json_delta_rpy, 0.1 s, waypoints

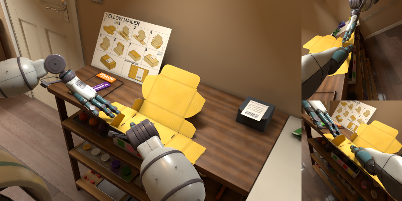R 646 -28 826, -1 18 -98, 94 35 5, 35, tips 73 128 91, 37 177 119, 6 189 126. L 666 254 856, 1 -7 -100, -33 94 -7, 35, tips 73 -128 92, 39 -177 120, 6 -190 126. Base. Camera 57 -507 1624, 66 47 -59, 59 -81 1

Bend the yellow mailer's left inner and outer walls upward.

{"right": {"position": {"x": -2.5, "y": 0.4, "z": -9.6}, "rotation": {"roll": -1.0, "pitch": 3.7, "yaw": 0.0}, "grip": 0.16, "thumb": {"thumb_x": -0.2, "thumb_y": 0.3, "thumb_z": 0.1}, "index": {"index_x": 0.0, "index_y": 0.3, "index_z": -0.1}, "middle": {"middle_x": -2.6, "middle_y": -13.5, "middle_z": 13.8}}, "left": {"position": {"x": -22.5, "y": 38.1, "z": -10.6}, "rotation": {"roll": -4.7, "pitch": -2.2, "yaw": 5.6}, "grip": 0.30, "thumb": {"thumb_x": 2.0, "thumb_y": 1.0, "thumb_z": 0.0}, "index": {"index_x": -1.0, "index_y": 0.0, "index_z": 0.0}, "middle": {"middle_x": 0.1, "middle_y": 0.1, "middle_z": 0.1}}, "base": {"forward": 0.2, "left": -0.1, "turn_left": 0.0}}
